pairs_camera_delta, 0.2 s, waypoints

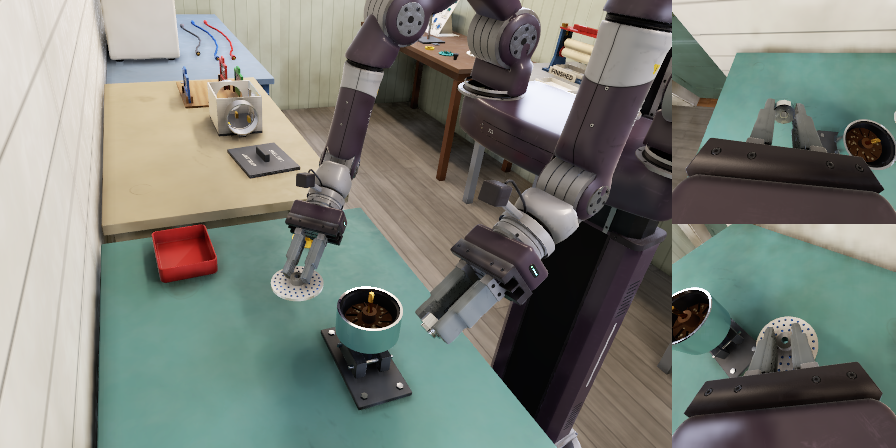R -65 82 854, -32 87 -36, -93 -23 27, 23. L 116 110 569, -72 69 -9, -37 -28 89, 27. Base. Camera 620, 6 -85 -52

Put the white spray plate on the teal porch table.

R: position x=-4 y=+55 z=+36 rotation rx=+0.3 ry=-1.6 rz=-0.7 grip=-23 | L: position x=+0 y=+0 z=+0 rotation rx=+0.0 ry=+0.2 rz=-0.3 grip=-26 | base forward=+0 left=+0 turn_left=+0.0
